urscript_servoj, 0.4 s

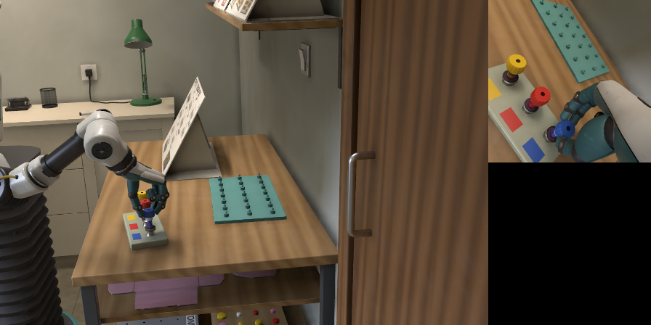R joints 51 36 80 57 -97 -35, 593 -405 85, 0 1 -100, 79 62 0, 21, tips 15 28 125, 24 64 125, 6 65 125, -10 40 65, -21 39 58. Torso joints 238. Base. Camera 801 -1655 594, 2 95 -30, 100 -3 -3
servoj([0.8926, 0.6248, 1.4024, 0.9937, -1.6888, -0.6190])
rq_move(200)
set_thumb([0.015, 0.028, 0.125])
set_index([0.024, 0.064, 0.125])
set_middle([0.006, 0.065, 0.125])
set_ring([-0.010, 0.040, 0.065])
set_little([-0.021, 0.039, 0.058])
set_torso([0.238])
set_base([0.000, 0.000, 0.0000])

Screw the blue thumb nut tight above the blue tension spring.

servoj([0.8218, 0.6202, 1.5180, 0.8773, -1.6308, -0.3830])
rq_move(242)
set_thumb([0.017, 0.044, 0.120])
set_index([0.023, 0.058, 0.123])
set_middle([0.006, 0.057, 0.123])
set_ring([-0.010, 0.040, 0.061])
set_little([-0.020, 0.039, 0.055])
set_base([0.000, 0.000, -0.0002])
